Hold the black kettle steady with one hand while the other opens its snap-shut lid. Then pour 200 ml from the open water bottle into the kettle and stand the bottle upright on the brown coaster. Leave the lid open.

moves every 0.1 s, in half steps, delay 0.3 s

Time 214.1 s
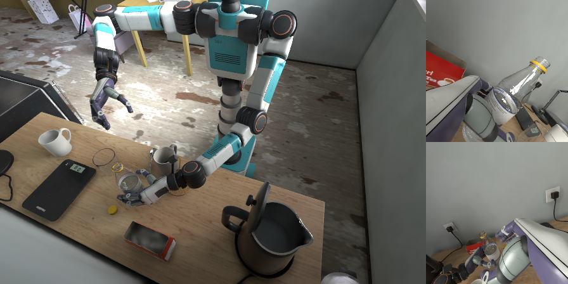C552 R420612365564553444434500425070t515505622i521590623m504590623r487591620l472590604e385586490 L422656327409518538539500592085t515502622i521402621m504403623r488402620l472403601e533645389

hold
Lt500499500i500511502m500503501r500501500l500495498
Lt500496500i500496499m500505500r500504500l500498499
hold
Lt500496500m500504500r500504500
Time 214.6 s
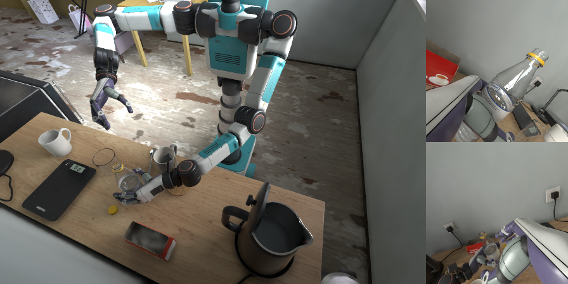C552 R420612365564553444434500425070t515505622i521590623m504590623r487591620l472590604e385586490 L420656328409518538539500592084t515502622i521403621m504402623r488402620l472404601e532644389

Lt500496500m500505500r500504500
Lm500505500r500504500
Lt500497500m500505500r500504500l500496498
Lt500497500m500505500r500504500
Lm500505500r500504500l500497499
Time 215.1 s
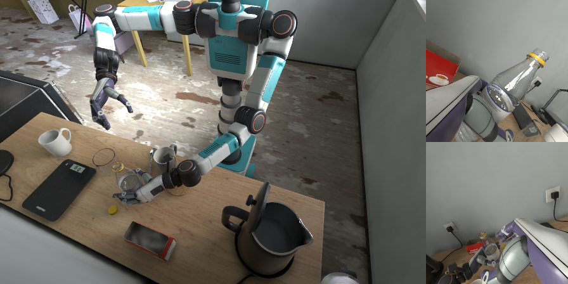C552 R420612365564553444434500425070t515505622i521590623m504590623r487591620l472590604e385586490 L420656328409518538539500592077t515497622i521400620m504410623r488408620l472402600e532644389

Lm500505500r500504500
Lt500498500m500505500r500504500
L500498500m500505500r500504500
Lm500505500r500504500
Lt500499500m500505500r500505500
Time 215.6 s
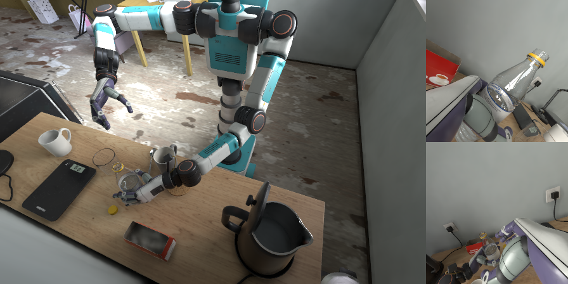C552 R420612365564553444434500425070t515505622i521590623m504590623r487591620l472590604e385586490 L421656328409518538539500592070t515493622i521399620m504417623r488414620l472398598e532644389

Lt500499500m500505500r500505500
Lt500499500m500505500r500505500
Lt500498500m500505500r500499500
Lm500505500
Lt500498500m500501500
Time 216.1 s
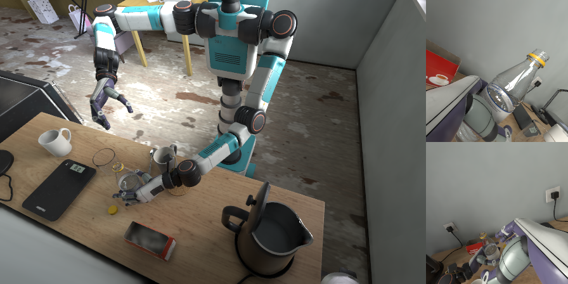C552 R420612365564553444434500425070t515505622i521590623m504590623r487591620l472590604e385586490 L420656328409518538539500592065t515491622i521399620m504424623r488420620l472399598e532644389

Lm500499500
Lt500498500
hold
hold
Lt500499500
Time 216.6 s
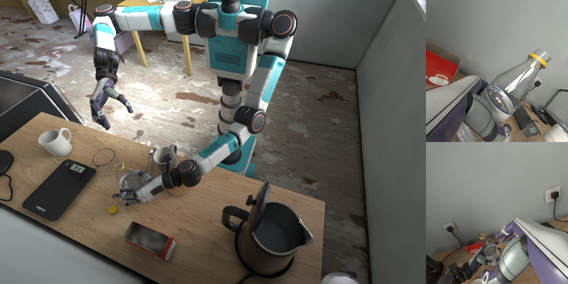C552 R420612365564553444434500425070t515505622i521590623m504590623r487591620l472590604e385586490 L420656328409518538539500592061t515489622i521399620m504427623r488418620l472399598e532644389

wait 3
Lt500501500i500501501m500502500
Lt500495499i500505501m500504499r500501500
Lt500501500i500503501m500504500r500503500l500502501
Lt499500500i500503501m500501500r500505500l500503502
Lt500501500r500505500
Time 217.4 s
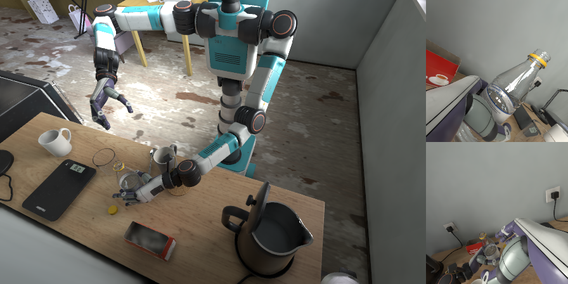C552 R420612365564553444434500425070t515505622i521590623m504590623r487591620l472590604e385586490 L420656328409518538539500592059t515488622i521400620m504427623r488418620l472399598e532644389

Li500503501r500505500
Li500504501r500506500l500503501
Lt500499500i500505501r500506500l500503502
Lt500499500i500505501r500500499
Lt500503500i500504501r500498500l500499500
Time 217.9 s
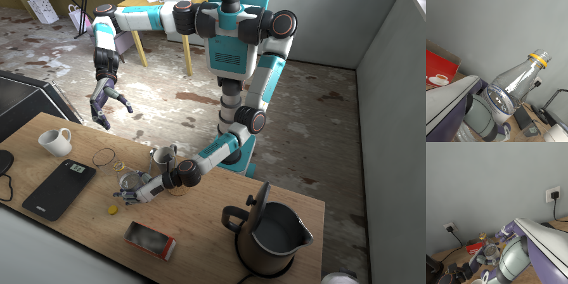C552 R420612365564553444434500425070t515505622i521590623m504590623r487591620l472590604e385586490 L420656328409518538539500592055t515487622i521405622m504428623r488424620l472402600e532644389

Li500504501l500501501
Li500507500r500499500l501503502
Li500505500
Li500504500l500504502
Li500504500l500504502
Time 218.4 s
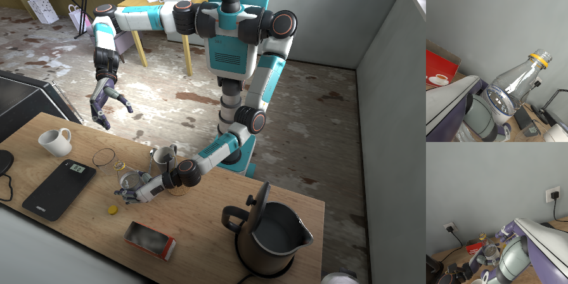C552 R420612365564553444434500425070t515505622i521590623m504590623r487591620l472590604e385586490 L420656328409518538539500592054t515489622i521412623m504428623r488424620l472404602e532644389

Li500506500l500504502
Ll500504501
Li500505500l500504501
Li500505500l500503501
Li500505500l500499500
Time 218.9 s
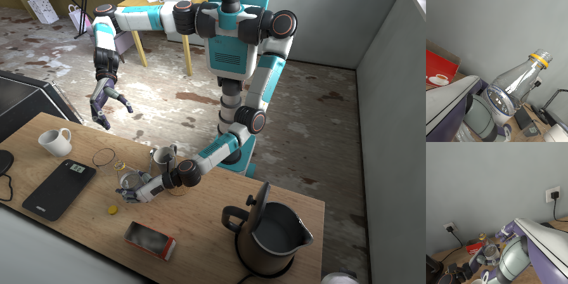C552 R420612365564553444434500425070t515505622i521590623m504590623r487591620l472590604e385586490 L420656328409518538539500592050t515489622i521420623m504428623r488425619l472411604e532644389

Lt500498500i500501500m500502499l501500500
Lt500490499i500504500m500504499r500501500l500503501
Lt501482497i500507499m500506498r500502500l500507502
Lt501482497i500510499r500503500l500509502
Lt501485498i500514498m500507499l500511502
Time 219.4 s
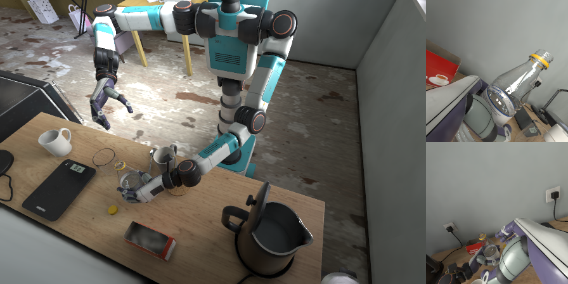C552 R420612365564553444434500425070t515505622i521590623m504590623r487591620l472590604e385586490 L420656328409518538539500592047t515489622i521425623m504429623r488425619l472413605e532644389

Lt500486498m500507499r500503500l501501500
Lt500485498
Li500508499r500502500l501501500
Lm500503499r500502500l500498500
L502488500
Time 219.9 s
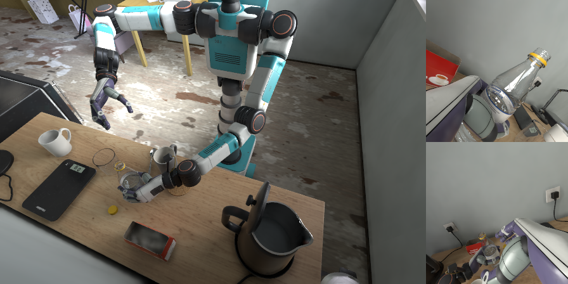C552 R420612365564553444434500425070t515505622i521590623m504590623r487591620l472590604e385586490 L420656328409518538539500592034t516482621i521431622m504435622r488428619l472421607e532644389

L502476501
R500498502 L506454500m500504498r500503499l500501500
L516440500498498500500
L549444498498494500500
L579462501500492500500t503485497m500504499r500501500l500498500
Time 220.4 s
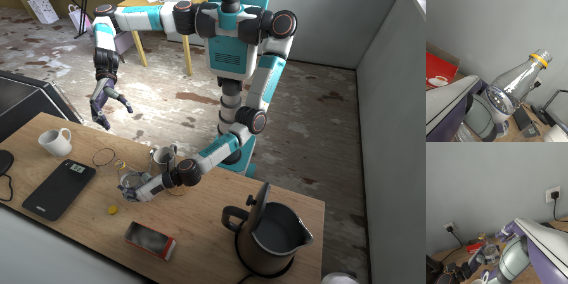C552 R420612365564553444434500425070t515505622i521590623m504590623r487591620l472590604e385586490 L421653328409517538538499592033t514481621i521430623m504435622r488429620l472418606e534644388

L599476500500490498500l500510501e601522499
L605482498500490498500l500501500e603520507
L607488498500490500500r500502500l500499500e595520517
L607490500500488500500i499508498r500502500l500505501e591518524
L609490499500488500500t501486498l500508501e588514529
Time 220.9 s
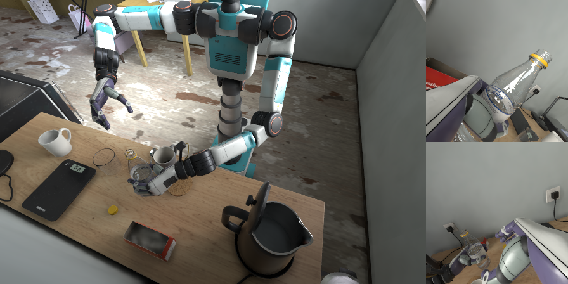C552 R420612365564553444434500425070t515505622i521590623m504590623r487591620l472590604e385586490 L439642327407519531531500595033t515481621i521431623m504435622r488430619l472423607e557649387

L609490497500490500500l500499500
L609490497498490500500i500506499r500502499l501501500
L609488497498488499500
L609488497500488498500t500486497l501501500
L608488495500488500500
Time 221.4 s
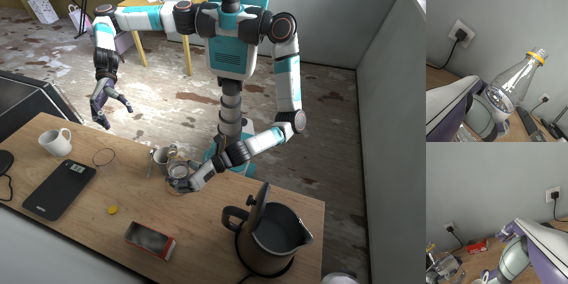C552 R420612365564553444434500425070t515505622i521590623m504590623r487591620l472590604e385586490 L469640326404519520520501598032t516481621i520432622m504436622r488431619l472423607e582652395

L608490493500486500500r500501500l501504500
L608488493500484498500
L608486495498484499500
L610486493498484499500t500486498l500504501
L609486491500482498500
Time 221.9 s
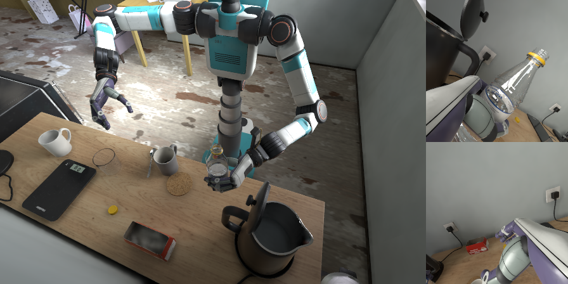C552 R420612365564553444434500425070t515505622i521590623m504590623r487591620l472590604e385586490 L499637325402521507508501600032t516480621i520431622m504436622r487431619l473424607e604648405

L607484489500478498500
L606484487498476499500t499486497r500502500l501501500
L608482485498474499500
L607480481497470497500l502500500
L601478476497468495500
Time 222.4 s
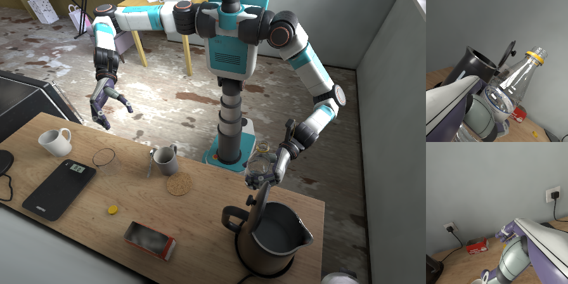C552 R420612365564553444434500425070t515505622i521590623m504590623r487591620l472590604e385586490 L528633323403522489490503599032t516481621i520431622m504436622r487431619l471424608e621641418

L594478464496466491500
L583480454495464489500
L567482446495466487500t498486498r500503499l501500500
L553484439494468485500
L539486434493470481500
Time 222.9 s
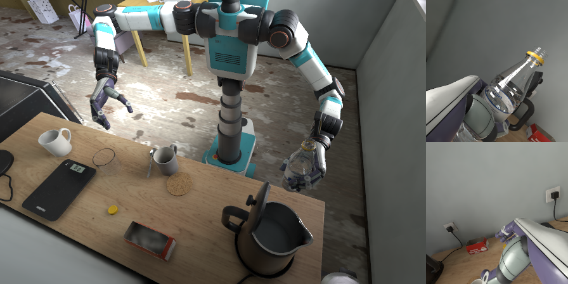C552 R420612365564553444434500425070t515505622i521590623m504590623r487591620l472590604e385586490 L555628315412527461462508592032t516481621i520431622m504436622r487431619l472423607e619646427

L526488433493472479500r501502500l501499500
L520490433492474477500
L514490434494476477500
L510490442496480474500
L506488451495484470500e474492455
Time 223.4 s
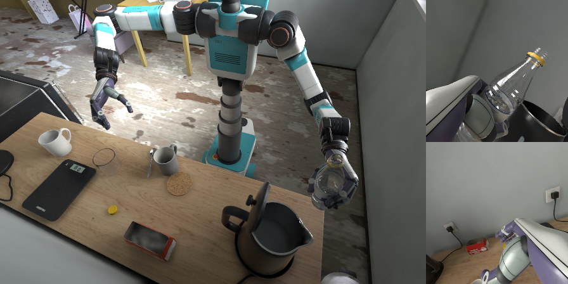C552 R420612365564553444434500425070t515505622i521590623m504590623r487591620l472590604e385586490 L567624297431536437441522577032t514481621i520432622m504436622r487431619l472421607e606652414

L504490460494486468500e482490463
L504488468494488468500
L502490475496492470500
L499488482496494470500
L498490486496496468500t501486498i501505500r500504499l499500500
